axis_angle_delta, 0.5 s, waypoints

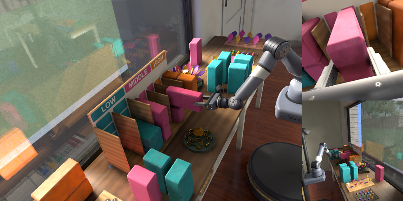R 560 406 224, 98 0 -21, 0 -100 0, 54. Base. Camera 74 1406 1094, 52 -61 -60, -82 -55 -16

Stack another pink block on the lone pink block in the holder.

position: 9.9 0.1 -0.7; rotation: -0.65 0.60 -0.47 0.1; gripper: 5.2
base: 0.0 0.0 0.0
